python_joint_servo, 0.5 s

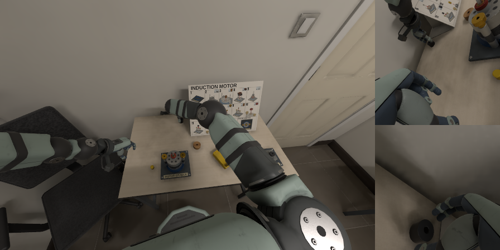R joints 98 -6 33 47 50 -5 5, 674 -135 37, -1 -1 -100, 87 -50 0, 50, tips 12 8 105, 20 70 106, 6 70 106, -8 34 55. L joints 139 24 6 121 -11 1 -62, 463 164 111, 0 1 -100, -67 74 1, 26, tips 13 -13 104, 13 -66 105, 5 -36 62, -8 -34 55. Torso joints 719. Base. Head -16 51. Camera 129 -20 647, 61 -18 -78, -28 -96 0
right.servo_j([1.704, -0.099, 0.582, 0.826, 0.870, -0.084, 0.081])
right.gripper.move(0.050)
right.move_thumb(0.012, 0.008, 0.105)
right.move_index(0.020, 0.070, 0.106)
right.move_middle(0.006, 0.070, 0.106)
right.move_ring(-0.008, 0.034, 0.055)
left.servo_j([2.425, 0.413, 0.097, 2.110, -0.187, 0.022, -1.074])
left.gripper.move(0.026)
left.move_thumb(0.013, -0.013, 0.104)
left.move_index(0.013, -0.066, 0.105)
left.move_middle(0.005, -0.036, 0.062)
left.move_ring(-0.008, -0.034, 0.055)
torso.move(0.719)
base.move(0.000, 0.000, 0.000)
head.move(-0.282, 0.885)

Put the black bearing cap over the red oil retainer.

right.servo_j([1.660, -0.112, 0.567, 0.786, 0.853, -0.078, 0.084])
right.move_middle(0.006, 0.071, 0.106)
